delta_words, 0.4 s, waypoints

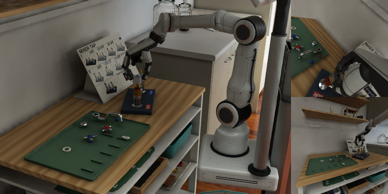R -29 677 1812, 0 100 0, -99 0 13, 38, tips 21 37 176, 34 97 178, 9 95 178, -15 61 79, -31 60 72. Base. Camera 857, 1 40 92, 100 -1 0

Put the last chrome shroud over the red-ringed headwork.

R down 31 near 1 tipaway 0 close 15t501512498i499492498m500494498r500500500l501500500 B500500500
